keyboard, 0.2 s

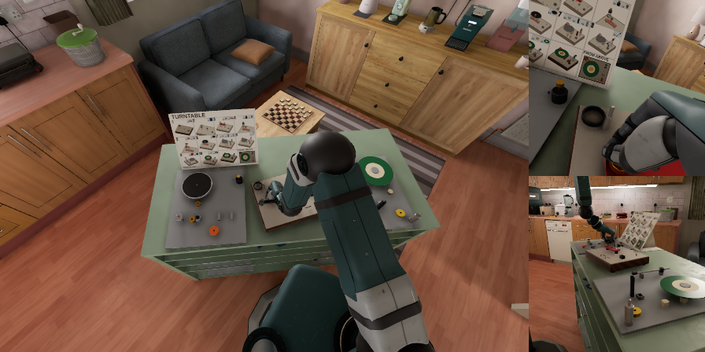R 13 855 430, -38 92 6, 15 0 99, 0, tips 18 46 122, 17 53 123, 7 43 72. Base. Head 32 58. Camera 942, 0 85 53, 100 0 0

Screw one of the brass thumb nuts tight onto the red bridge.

> thumb 0 0 -1 middle 0 0 -2
